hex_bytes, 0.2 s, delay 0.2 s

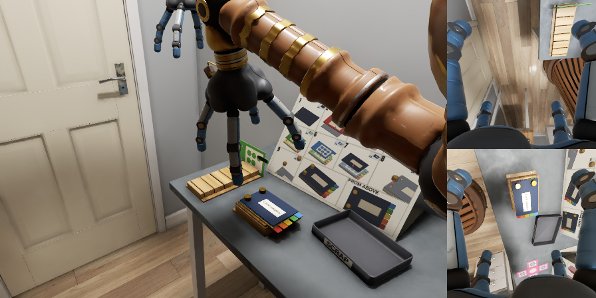R 52 263 551, 20 97 14, 95 -15 -27, 195, tips 0 -110 179, 110 0 179, 0 110 179, -110 0 179. L -107 104 926, 0 100 0, 97 0 -23, 195, tips 0 110 179, 110 0 179, 0 -110 179, -110 0 179. Base. Camera 496, 0 45 89, 100 0 0

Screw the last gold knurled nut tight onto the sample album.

done
